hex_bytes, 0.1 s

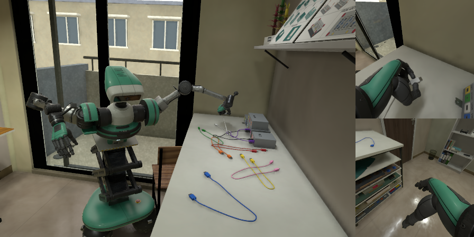R -479 496 1057, 45 88 11, 20 1 -98, 96, tips 15 -12 123, 21 106 124, 4 106 125, -13 107 122, -28 104 102. L 412 490 1804, 44 80 41, 68 0 -74, 4, tips 18 -33 106, 18 -60 108, 6 -44 68, -10 -41 60, -22 -41 55. Base. Camera 568, 2 29 96, 100 -5 0

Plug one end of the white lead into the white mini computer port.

80080080080080080000080080080080080080080080080080080080080080080086D84685D7748098BDFCD80080080080C80C7F88008017F18038047F3800800800800800800
